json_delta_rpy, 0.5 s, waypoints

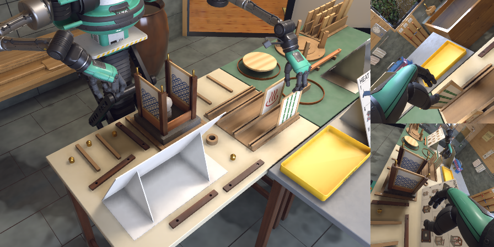R 433 -278 323, -1 0 -100, 41 91 -1, 38, tips 15 21 124, 24 73 125, 6 73 125, -10 40 66, -21 39 59. L 710 352 203, 2 0 -100, -99 15 -2, 24, tips 15 -27 124, 23 -67 125, 6 -66 125, -10 -41 66, -22 -39 60. Base. Camera 1241 -667 980, -55 49 -67, 66 75 1

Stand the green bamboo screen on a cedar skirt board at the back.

{"right": {"position": {"x": 0.0, "y": 0.0, "z": -0.1}, "thumb": {"thumb_x": 0.1, "thumb_y": -0.2, "thumb_z": 0.0}, "index": {"index_x": -0.2, "index_y": 0.1, "index_z": -0.5}, "middle": {"middle_x": -0.7, "middle_y": 0.4, "middle_z": -0.5}, "ring": {"ring_x": 0.0, "ring_y": 0.1, "ring_z": -0.2}, "little": {"little_x": 0.3, "little_y": 0.0, "little_z": 0.0}}, "left": {"position": {"x": -0.4, "y": -0.8, "z": -38.2}, "thumb": {"thumb_x": 0.0, "thumb_y": -0.3, "thumb_z": 0.3}, "index": {"index_x": 0.0, "index_y": -0.1, "index_z": 0.0}, "middle": {"middle_x": -0.7, "middle_y": 0.7, "middle_z": -0.6}, "ring": {"ring_x": 0.0, "ring_y": 0.0, "ring_z": 0.1}, "little": {"little_x": 0.2, "little_y": 0.0, "little_z": 0.1}}}
